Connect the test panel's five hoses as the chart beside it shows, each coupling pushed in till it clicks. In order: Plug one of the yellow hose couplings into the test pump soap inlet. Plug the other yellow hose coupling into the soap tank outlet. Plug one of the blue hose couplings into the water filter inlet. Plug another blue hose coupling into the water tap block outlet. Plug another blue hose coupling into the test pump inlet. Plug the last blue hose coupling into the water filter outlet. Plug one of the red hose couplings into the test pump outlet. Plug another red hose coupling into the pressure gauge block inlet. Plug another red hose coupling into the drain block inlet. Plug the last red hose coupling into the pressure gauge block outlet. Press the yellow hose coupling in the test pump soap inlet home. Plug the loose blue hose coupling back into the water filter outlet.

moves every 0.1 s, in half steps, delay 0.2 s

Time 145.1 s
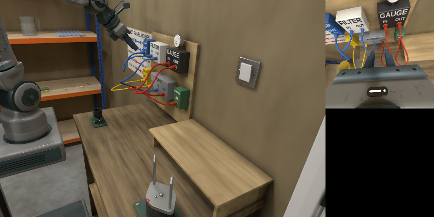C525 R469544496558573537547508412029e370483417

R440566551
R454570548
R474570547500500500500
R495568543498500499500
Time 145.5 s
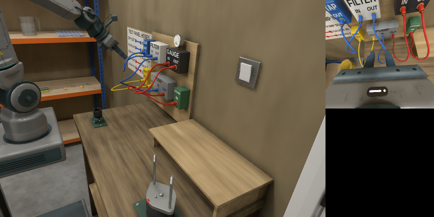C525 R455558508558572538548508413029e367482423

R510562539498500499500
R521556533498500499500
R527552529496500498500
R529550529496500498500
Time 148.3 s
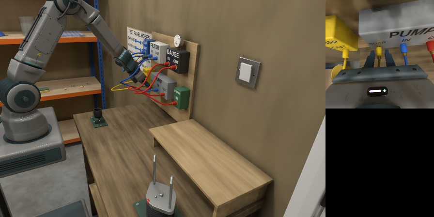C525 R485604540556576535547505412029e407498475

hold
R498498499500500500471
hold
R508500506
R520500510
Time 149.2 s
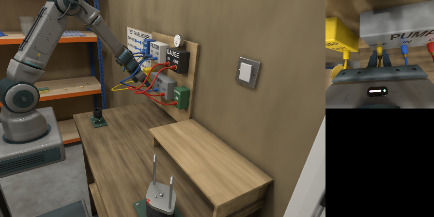C525 R486604540555576534547505412015e409499475

R510500506
R498500499
R494500498e477498512
hold
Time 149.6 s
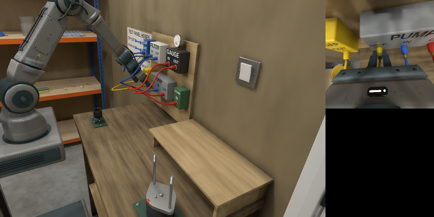C525 R486604541555576534547506412015e409499475

hold
hold
R497500497500500500514
hold
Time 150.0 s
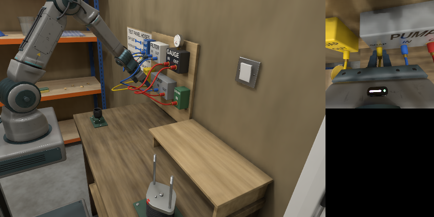C525 R486604540556575535548506412015e407499476

hold
hold
R493494495
R480484485
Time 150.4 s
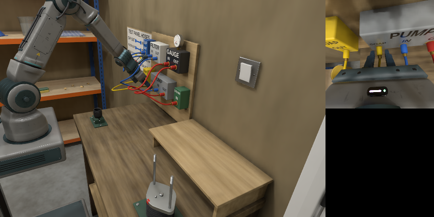C525 R485604540556575535548505412029e406498476

R469476476
R466476473
R463474474499500497500
R460472472
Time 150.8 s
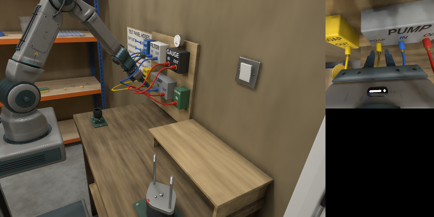C525 R482601537556575535548505412029e403495473

R456468471500500496500
R456466471500500494500
R457468473499500493500
R463472476
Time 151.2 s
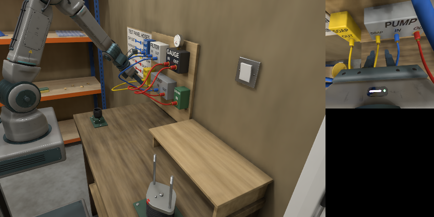C525 R473594531557574535548504412029e395490465

R474480480499502497500
R482486486
hold
hold
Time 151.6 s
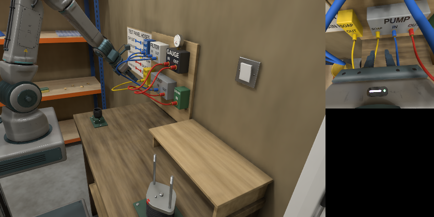C525 R466590527559573535549502413029e389486458

hold
hold
hold
R500500500
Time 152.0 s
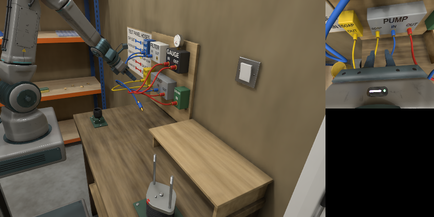C525 R465588526560572534548502412029e388486457

hold
hold
hold
hold
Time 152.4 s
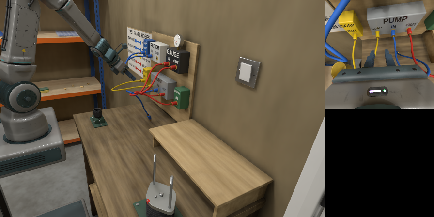C525 R464588526560572534548502412029e388486457

hold
hold
hold
hold
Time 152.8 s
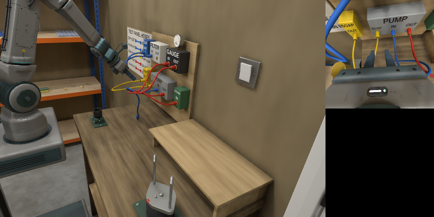C525 R464588526560572534548502412029e388486457

hold
hold
hold
hold
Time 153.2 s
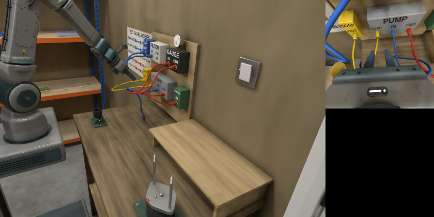C525 R464588526560572534548502412029e388486457

hold
R482476490502508501500
R463450480505518504504
R447434471506524507500
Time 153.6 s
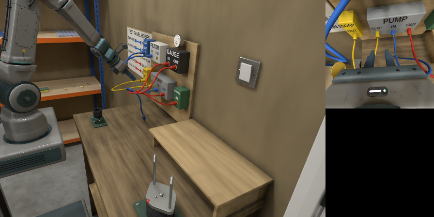C525 R464588526561572534547502412029e388486457

R441434469505528509500
R435440464504532517500
R430448460504534528503
R432470456502534542500
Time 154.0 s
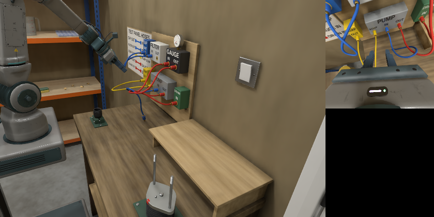C525 R452574520562574525529508405033e378482444

R434492455498534551500
R440508457496532557500
R443514459493530558500
R445516460490530559500
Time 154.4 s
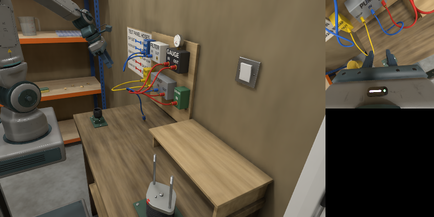C525 R437569511541591512500513401036e372481434

R447518460491532557500
R457526458496536555500
R470536457502540551500
R490550461515542543500
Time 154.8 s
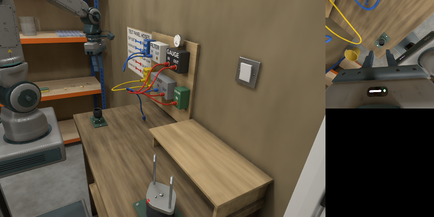C525 R425572502501600503473504404036e373482435

R506560466527544535500
R518564468534544532500
R525564471538544529500
R529564473537542531500
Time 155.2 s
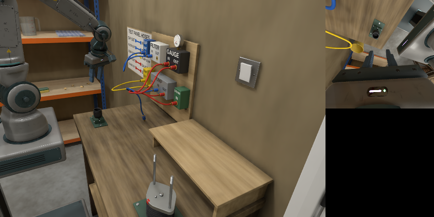C525 R423583494474594522443504418036e377482437

R529562473535540534500
R531562474534538538500
R531560472533536540500
R533560473533534540500
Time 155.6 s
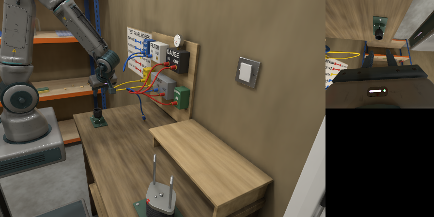C525 R429597488466575556419507442036e391484445

R538560477531534539500
R548558488524538532500e630586511
R559554499515542521500
R563546511508546508500
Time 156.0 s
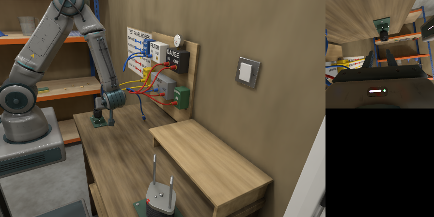C525 R438611483466548581406492466036e423499453

R565538521505548498500
R563532526504546495500
R565530527507546494500
R565528525511546494500
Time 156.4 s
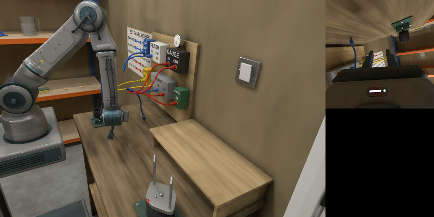C525 R452620485494541591401489498036e438511453

R562526524513544495500e532544511
R556522521515538495500
R548518520517530496500
R528510512512518498500
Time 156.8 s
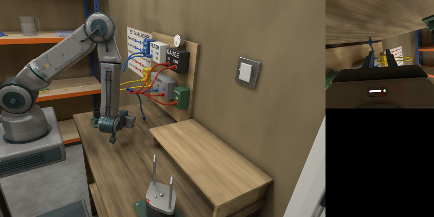C525 R466627490526533591405491530036e445520454

R508502506
R499498502501502498500
R499498502
hold
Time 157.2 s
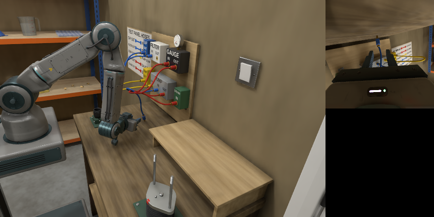C525 R471629492536527589409490540036e450526454

hold
hold
R511508520497498497497
R522516540496498494500
R527520550496498494500
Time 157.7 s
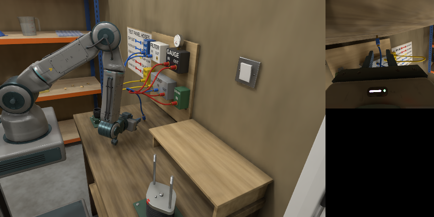C525 R471629492537527589409491540036e450526454

R527520550496498494500
R523518544496498494500
R518516540498498495500
R514512534
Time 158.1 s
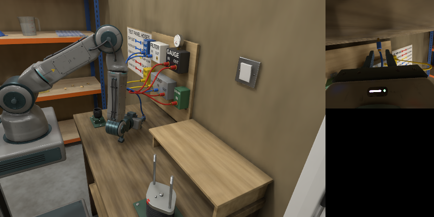C525 R476633502536528589408496538033e450529460

R511508526
R506504516
hold
hold
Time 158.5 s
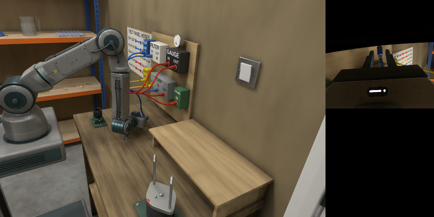C525 R480636509536528589407499538033e450532464

hold
R501498503
R502498505500500500467
hold
hold
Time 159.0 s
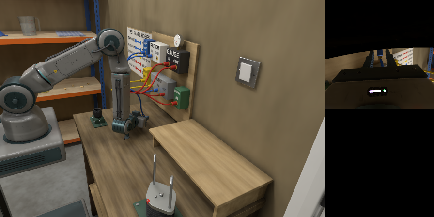C525 R480636510536528589407499538033e450532464

hold
R496498498501498498500
R477494484501488492500
R455490468502476486500e506504492
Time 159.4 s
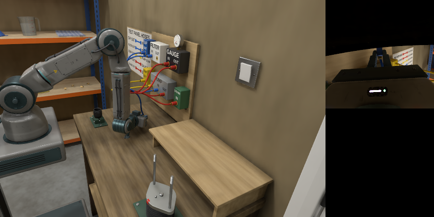C525 R480636511536528589407499537015e450532465

R443484461506468481500
R439480459507466479500
R439474455504468476500
R441468454498470473500
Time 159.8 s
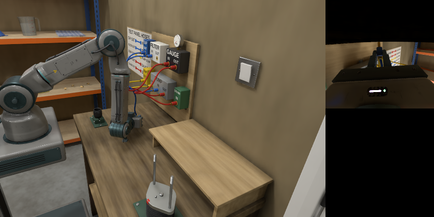C525 R470633504522522595402509520015e451533463

R449460457491470475500
R454454459487472475500e462440497
R457450458484472476500e451432499
R459450459482472475500e445428492
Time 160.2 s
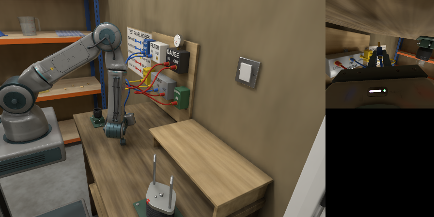C525 R458625495505524597404528498015e450528459

R459448459484472476500e442428489
R459448457486472477500
R459448457488470478500
R459448459488468478500
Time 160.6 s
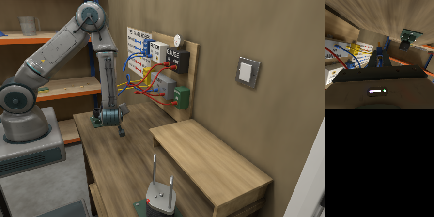C525 R449614486491536593413543475015e438512458

R463448463488468478500
R467446471488468478500
R476448485485474474500
R486452498482480471500
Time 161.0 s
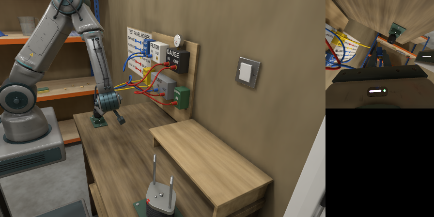C525 R441603477477547585430552452015e423499453

R492456510483486469500
R499460519483488469500
R503462523480490470500
R505462524480492470500
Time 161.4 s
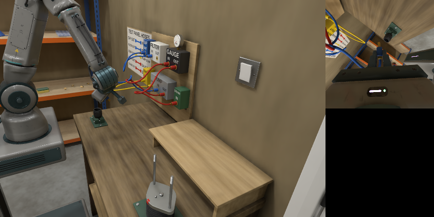C525 R438593478478563574450558436015e401487446

R504466521483494473500
R504470517485494479500
R504482512490496487500
hold
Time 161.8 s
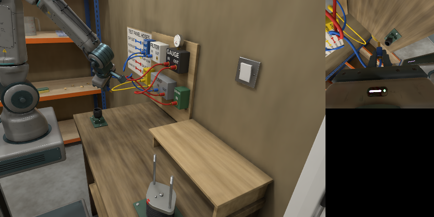C525 R438585482488577563466556425015e382482436

hold
hold
R502478512499494487500
R504456526497488471500
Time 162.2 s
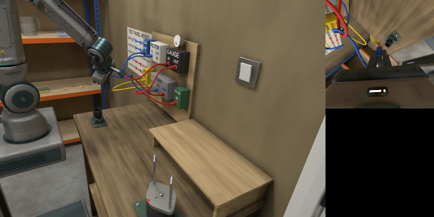C525 R439584484490579560469555423015e378482433

R505444530494484463500
R506444533494484463500
R508442534491484464500
R507442535491484464500
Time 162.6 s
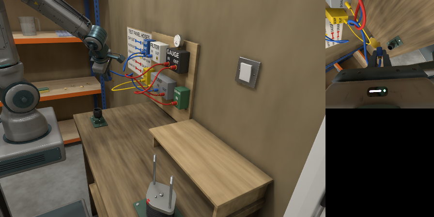C525 R440575489502582557488556418015e370482427

R514444538491484464500
R522450540489484465500
R533456544488484467500
R542464546491486470500
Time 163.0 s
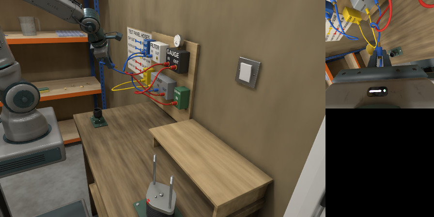C525 R443563497518584551513550414015e363483421

R549476544491488475500
R551484543491490479500
R554486542491492481500
R554488542491492481500
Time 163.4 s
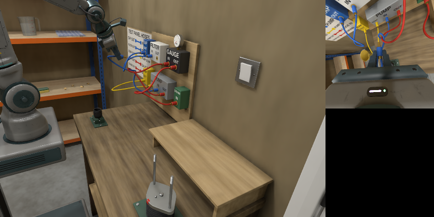C525 R452556506531583547531537413015e366482426

R555490540493492482500
R555490540493492482500
R553494540493492482500
R549502538494494484500
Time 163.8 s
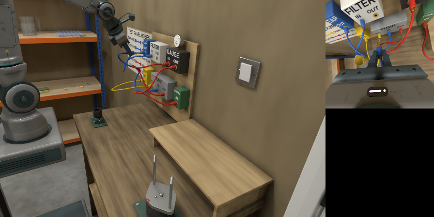C525 R465554515539581543541526413015e374481435

R544514529496496490500
R538522523498498495500
R532528518
R526530515
